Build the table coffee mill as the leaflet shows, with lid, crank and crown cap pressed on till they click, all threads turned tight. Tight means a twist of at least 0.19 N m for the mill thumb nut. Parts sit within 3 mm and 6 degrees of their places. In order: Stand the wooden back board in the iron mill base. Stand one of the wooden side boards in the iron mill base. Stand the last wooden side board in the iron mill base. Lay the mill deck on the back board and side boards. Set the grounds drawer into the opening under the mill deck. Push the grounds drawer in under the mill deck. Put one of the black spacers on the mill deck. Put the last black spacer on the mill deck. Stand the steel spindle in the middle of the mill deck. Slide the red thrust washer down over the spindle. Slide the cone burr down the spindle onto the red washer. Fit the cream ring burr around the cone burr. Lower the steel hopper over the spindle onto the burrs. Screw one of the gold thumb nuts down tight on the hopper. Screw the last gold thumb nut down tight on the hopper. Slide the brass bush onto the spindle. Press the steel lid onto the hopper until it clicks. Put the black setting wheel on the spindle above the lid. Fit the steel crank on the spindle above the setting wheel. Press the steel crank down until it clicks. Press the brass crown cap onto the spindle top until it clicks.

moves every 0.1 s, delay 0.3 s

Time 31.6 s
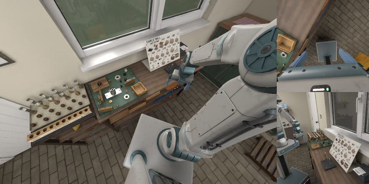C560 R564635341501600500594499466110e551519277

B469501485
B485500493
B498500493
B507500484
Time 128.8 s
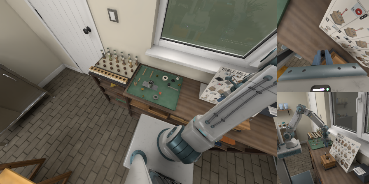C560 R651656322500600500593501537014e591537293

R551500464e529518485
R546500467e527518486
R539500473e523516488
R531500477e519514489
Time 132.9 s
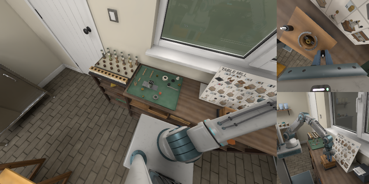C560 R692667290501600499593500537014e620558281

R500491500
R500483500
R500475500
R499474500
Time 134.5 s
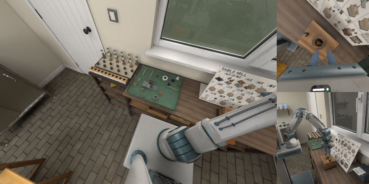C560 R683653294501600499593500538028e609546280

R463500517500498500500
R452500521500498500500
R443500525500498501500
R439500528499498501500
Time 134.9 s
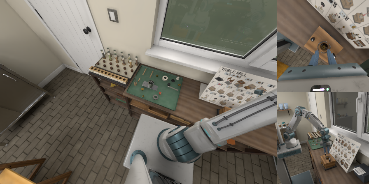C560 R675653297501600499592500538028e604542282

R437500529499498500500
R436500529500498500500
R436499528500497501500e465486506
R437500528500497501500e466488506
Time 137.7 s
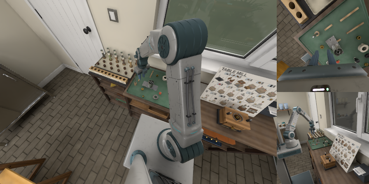C560 R503653376501600500580500560028e525538310

R492500504
hold
hold
R500500500
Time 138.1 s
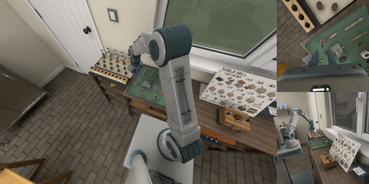C560 R492653380500600499580500560028e520543314

hold
hold
hold
R500507502
R500515503501499499500
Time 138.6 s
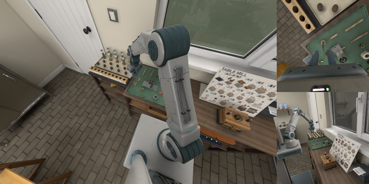C560 R492653381500600500580501560028e520543314

R500522503
R500524501
R500525500
R500526500
R500526500
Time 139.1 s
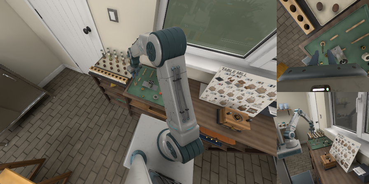C560 R491658382501600500579499561028e519546316

R501524500
R501520500
R500514500
R500508500
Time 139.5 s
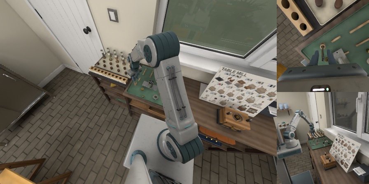C560 R491667382501600500579499561028e517551321

R500502500
hold
hold
hold
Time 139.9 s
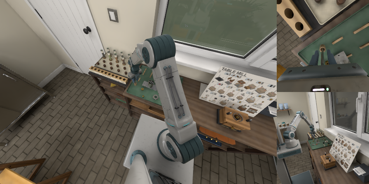C560 R491675382500600500579499561028e516554323

R500500500500500500472
hold
hold
hold
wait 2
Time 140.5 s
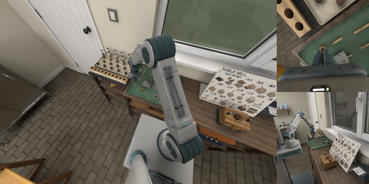C560 R491675382500600500579499561007e516554323

R500498500
R500491500
R500481499
R499472496
R497467492
R494464483
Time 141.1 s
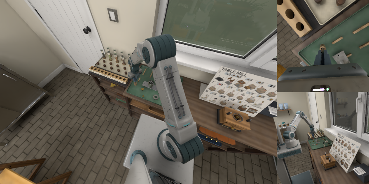C560 R491673382500600500579499561007e516553322

R495464475
R508469469
R526477468499500500500
R543486472
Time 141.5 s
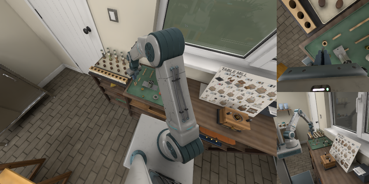C560 R490659377500600501579499561007e518546316

R552493476
R558498477
R563500477e525484482
R566500477500501500500
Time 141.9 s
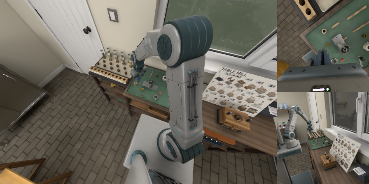C560 R501651365500600500579500561007e525534305

R566500477
R566500477
R565500477
R565500477
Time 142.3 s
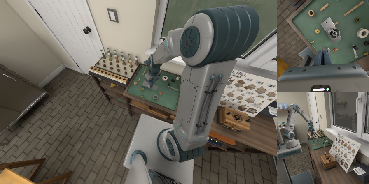C560 R523651358500600500579500561007e535528298

R565500476
R565499475
R564500474
R563500473
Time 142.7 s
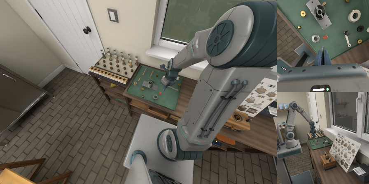C560 R550651348500600500580500561007e546524292

R563500472
R563499471500501500500
R562500470
R561500470
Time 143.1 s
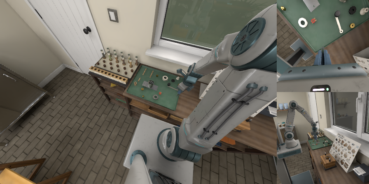C560 R576651338500600500580500561007e556523287

R561500469
R561499467
R561500466
R560500466
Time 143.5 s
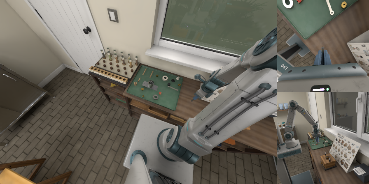C560 R605651324500600500580500560007e565523284

R560500466e528509497
R560499466e529511496
R560500466501500499500e531513495
R560500466
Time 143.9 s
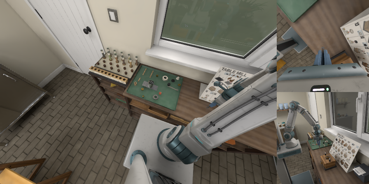C560 R629651310500600500580500560007e577526281

R559500468
R556500476
R551500487
R541500502
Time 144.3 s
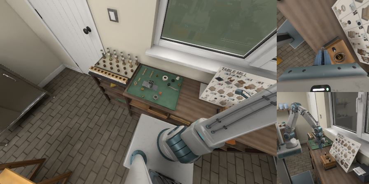C560 R654651297500600500580500560007e589531279

R530500513
R518500517
R510499514
R504499508
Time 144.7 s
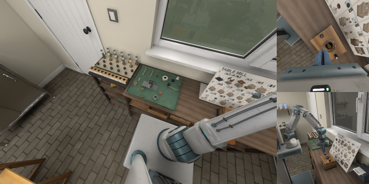C560 R672651293500600500580500560007e602539278

hold
hold
hold
hold
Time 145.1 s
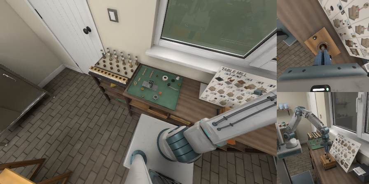C560 R677651298500600500580500560007e605542281

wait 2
R502502498
R503503496
R504504496
R503503497
R502502498
hold
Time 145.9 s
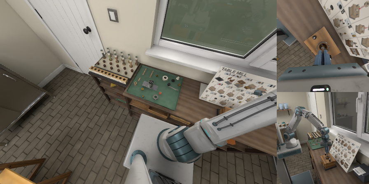C560 R677652297500600500580499560007e606543281

hold
hold
hold
R500502500500498500500
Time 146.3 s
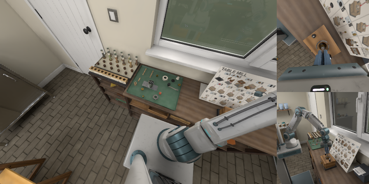C560 R678653296501600500580499560007e606543281

R500505499500496500500
R500506499500496501500
R500505499500497501500
R500503500500498500500
R500501500
hold
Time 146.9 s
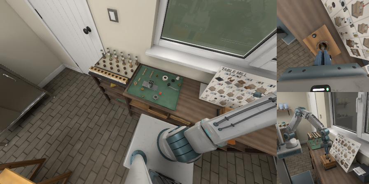C560 R678654296500600500578500563007e607544280

hold
R500503500
R500507500
R500509500
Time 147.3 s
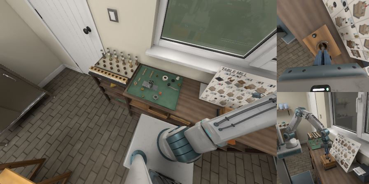C560 R678655296500600500577500564007e608544280

R501508500
hold
hold
R500505499500500500533
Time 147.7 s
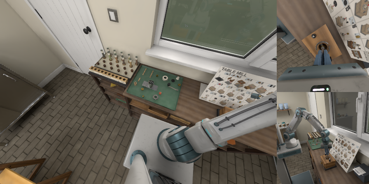C560 R678657296500600500577500564007e609545281

hold
hold
hold
R500498501
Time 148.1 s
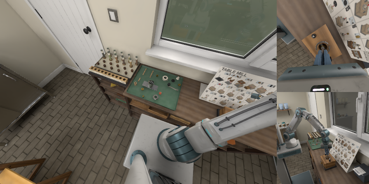C560 R678657295500600501577500564021e609545280

R500490501
R500480500
R500469500
R500463500
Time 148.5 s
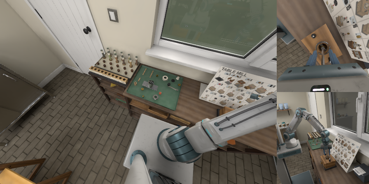C560 R678658296500600501577500564040e609546280

R500465501
R499472501
R495480502
R490487505500501500500
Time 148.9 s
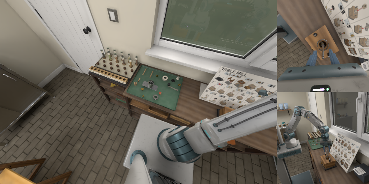C560 R678645296500600500577500564040e605541279

R482493509499503499500
R473498514498504499500
R461499521497507499500
R450500526497509498500e464483514
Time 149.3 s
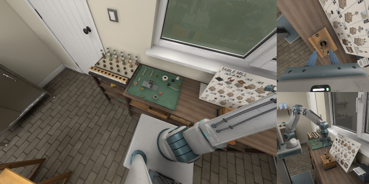C560 R676638297500600500577499563040e600537278

R442500530496512497500
R438500532495513497500
R438500532494514498500
R438500531494515498500
